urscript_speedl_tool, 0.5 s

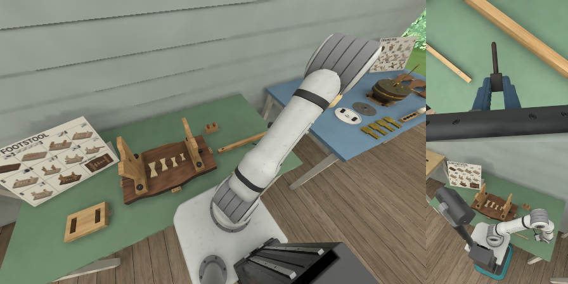R 296 679 459, -37 91 18, 40 -1 91, 17. Base. Camera 777, 0 81 59, 100 0 0

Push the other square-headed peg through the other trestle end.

speedl(in_tool([0.254, -0.015, 0.012, -0.24, 0.01, 0.52]), a=5)
rq_move(255)
set_base([0.000, 0.000, 0.000])
